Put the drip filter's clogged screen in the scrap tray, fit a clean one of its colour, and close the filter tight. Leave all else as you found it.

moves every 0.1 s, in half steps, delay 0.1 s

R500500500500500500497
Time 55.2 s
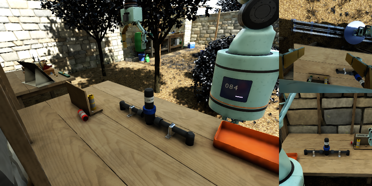C524 R490528504500600500572500430176e558352472

R502494490500510500500
R505486476500528500488
R507486451500544500500
R509496427500556500500
R512504411500562500490
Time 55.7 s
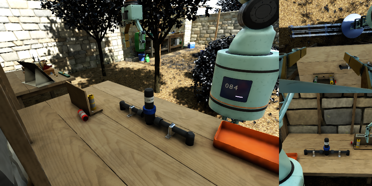C524 R492526494500600500546501411164e560349466

R515508401498562499500
R516508397498562499489
R514508398498560499500
R516508399496560500489
R515508401496560500500
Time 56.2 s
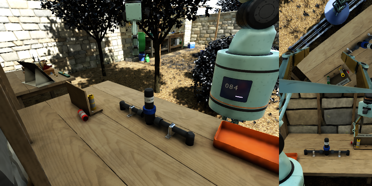C524 R496528466500600502488502401136e561346451

R515508401496560500489
R514508398496560500500
R515508401496558500489
R515508401496558500500
R513508400496560500489
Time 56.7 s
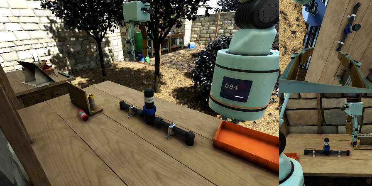C524 R500530439499600502436502423115e562345436

R515508401494560499500
R514510403494558499500
R514510403494558499490
R515510401496558500500
R514512403496560500489
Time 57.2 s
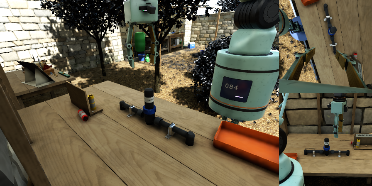C524 R504533412500600502404500470095e562346421

R513518405496560500500
R511526408494560499495
R509542423494562499500
R507556442496566500500
R503572466496566500500
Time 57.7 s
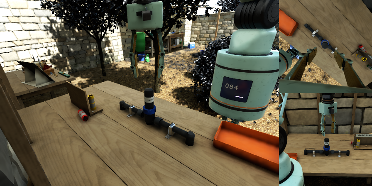C524 R507542390500600502405499530082e556351406

R501584487496566500500
R500592500496566500500
R500594500497566501500
R500590500497556501500
R499582502498542504500
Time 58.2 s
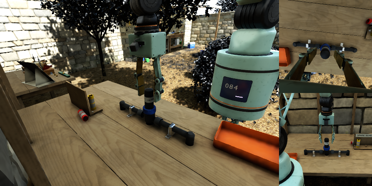C524 R508567388501600501439500579082e536368398

R501564503499524502500
R500544500499508502500
R498524499
R500508500
hold
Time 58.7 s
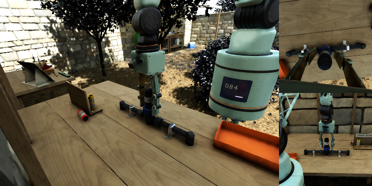C524 R508577389500600500448500585082e527377395

hold
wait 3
R501502498500500500488
R502502496500500500466
R499502497
hold
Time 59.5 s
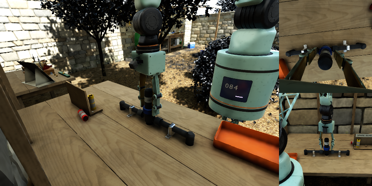C524 R508578388500600500448500585076e527377395

R500500500
hold
hold
R500500500500498500500
R500500500500486500500
R500500500500474500500
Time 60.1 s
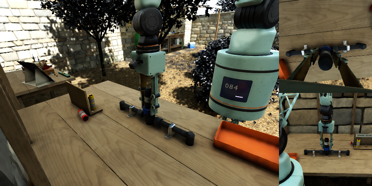C524 R508578388500600500446500584058e527377395

R500500500500468500500
R500498500500464500500
R500498500500448500500
R500498500500432500500
R500496500500426500500
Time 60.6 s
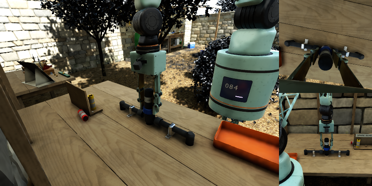C524 R508578388500600500417500556058e527377395

R500496500500424500500
R500496500500424500500
R500496500500424500500
R500496500500424500500
R500496500500424500500
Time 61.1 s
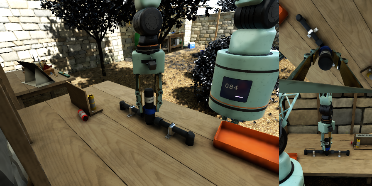C524 R508577388500600500401500486058e527377395

R500496500500424500500
R500496500500424500500
R500496500500424500500
R500496500500424500500
R500496500500424500500
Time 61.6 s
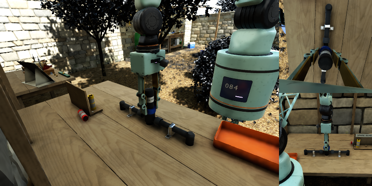C524 R508577388500600500436500423058e527377395

R500496500500424500500
R500496500500422500500
R500496500500422500500
R500496500500424500500
R500496500500424500500
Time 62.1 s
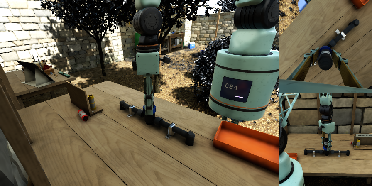C524 R508577388500600500505500400058e527376395

R500496500500424500500
R500496500500424500500
R500496500500424500500
R500496500500424500500
R500496500500424500500
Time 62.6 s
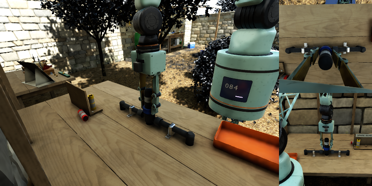C524 R508577388500600500571500429058e527376395

R500496500500424500500
R500496500500424500500
R500496500500424500500
R500496500500424500500
R500496500500422500500
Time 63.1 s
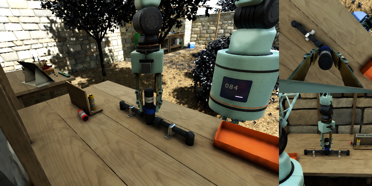C524 R508577388500600500600500495058e527376395

R500496500500424500500
R500496500500424500500
R500496500500424500500
R500496500500424500500
R500496500500422500500
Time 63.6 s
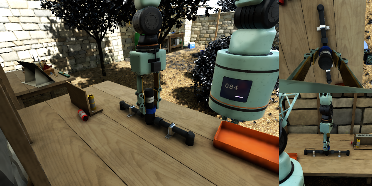C524 R508577388500600500577500564058e528376395

R500496500500424500500
R500496500500424500500
R500496500500424500500
R500496500500424500500
R500496500500428500500
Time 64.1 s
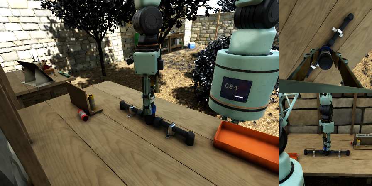C524 R508577388500600500514500599058e528376395

R500496500500456500500
R500496500500486500500
hold
hold
R500496500500500500512
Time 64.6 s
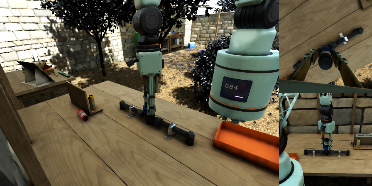C524 R508577388500600500487500599058e528376395

hold
hold
hold
R500500500500506500500
R500500500500534500500
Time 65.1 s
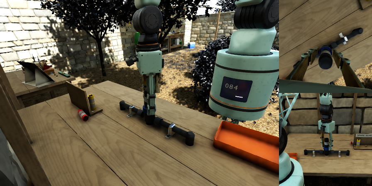C524 R508576388500600500489500599070e528376395

R500500500500566500500
R500502500500578500500
R502500501500580500500
R500500500500580500500
R500500500500582500500
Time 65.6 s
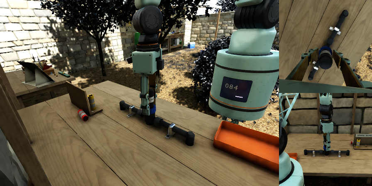C524 R508576388500600500556500583070e528376395

R500500500500580500500
R500500500500580500500
R500500500500580500500
R500502500500580500500
R500500500500580500500
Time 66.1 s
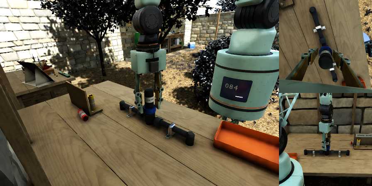C524 R508577388500600500598500520070e528376395

R500500500500580500500
R500500500500580500500
R500500500500580500500
R500500500500580500500
R500500500500578500500
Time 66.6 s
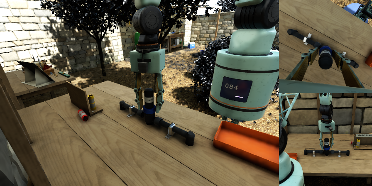C524 R508576388500600500584500445070e528376395

R500502500500580500500
R500500500500580500500
R500500500500580500500
R500500500500580500500
R500500500500580500500
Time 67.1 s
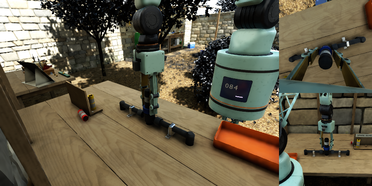C524 R508577388500600500522500402070e528376395

R500500500500580500500
R500500500500580500500
R500502500500580500500
R500500500500580500500
R500500500500580500500
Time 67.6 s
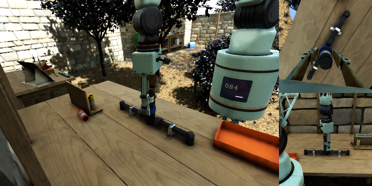C524 R508577388500600500447500415070e528376395

R500500500500580500500
R500500500500580500500
R500500500500580500500
R500500500500578500500
R500502500500580500500
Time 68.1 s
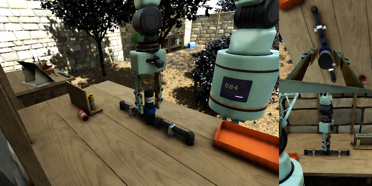C524 R508577388500600500403500476070e528376395

R500500500500580500500
R500500500500580500500
R500500500500580500500
R500500500500580500500
R500500500500580500500
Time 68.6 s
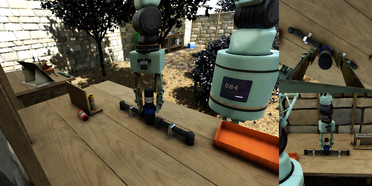C524 R508577388500600500414500551070e528376395

R500500500500580500500
R500502500500568500500
R500500500500538500500
hold
hold
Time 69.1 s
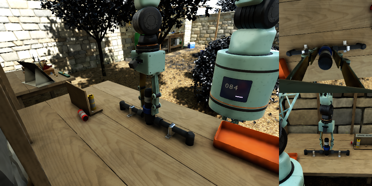C524 R508577388500600500448500585070e527376396

R500500500500500500477
hold
hold
hold
hold
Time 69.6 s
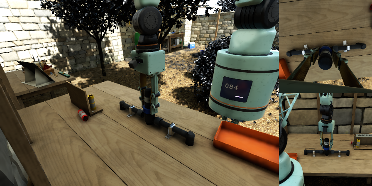C524 R508577388500600500448500585058e528376396

hold
R500500500500490500500
R500500500500460500500
R500500500500434500500
R500498500499426502500
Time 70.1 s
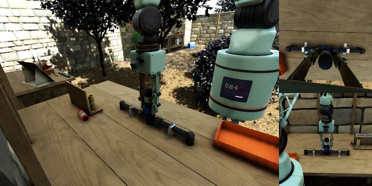C524 R508577388501600500426500568058e528376395

R500498500499424502500
R500498500500424500500
R500498500502424501500
R500496500500424500500
R500496500500424500500
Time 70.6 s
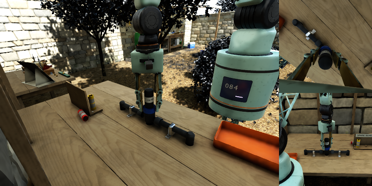C524 R508577388500600500400500502058e528376395

R500496500499422502500
R500496500500424500500
R500496500500426500500
R500496500499424502500
R500496500500424500500
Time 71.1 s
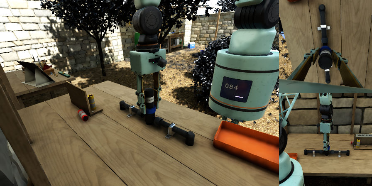C524 R508577388500600500425500434058e528376395

R500496500500424500500
R500496500500424500500
R500496500500424500500
R500496500500424500500
R500496500500424500500
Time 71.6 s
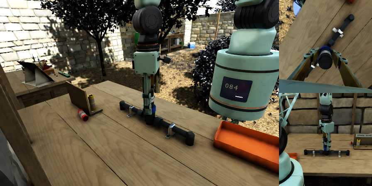C524 R508577388500600500489500401058e528376395

R500496500500424500500
R500496500500424500500
R500496500500424500500
R500496500500424500500
R500496500500426500500
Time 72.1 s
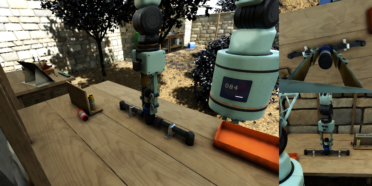C524 R508576388500600500558500419058e528376395

R500496500500424500500
R500496500500424500500
R500496500500424500500
R500496500500424500500
R500496500500424500500
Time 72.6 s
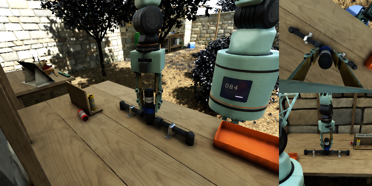C524 R508576388500600500598500478058e528376395

R500496500500424500500
R500496500500424500500
R500496500500426500500
R500496500500424500500
R500496500500424500500
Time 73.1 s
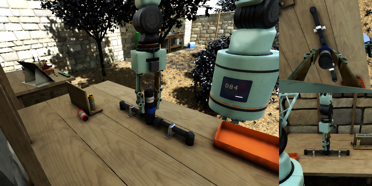C524 R508576388500600500587500549058e528376395

R500496500500424500500
R500496500500424500500
R500496500500424500500
R500496500500424500500
R500496500500424500500
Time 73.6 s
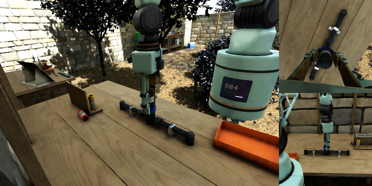C524 R508576388500600500532500595058e528376396

R500496500500424500500
R500496500500434500500
R500496500500464500500
R500496500500490500500
hold
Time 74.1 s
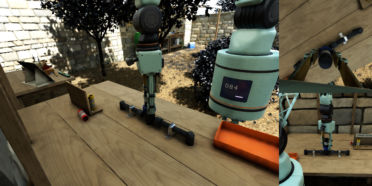C524 R508576388500600500487500599058e528376396

hold
R500496500500500500512
hold
hold
hold
hold
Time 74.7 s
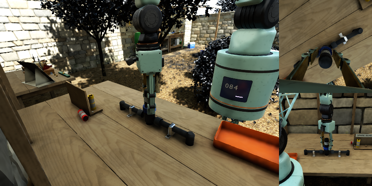C524 R508576388500600500487500599070e529375396

hold
R500500500500510500500
R500500500500542500500
R500500500500568500500
R500500500500580500500
R500500500500582500500
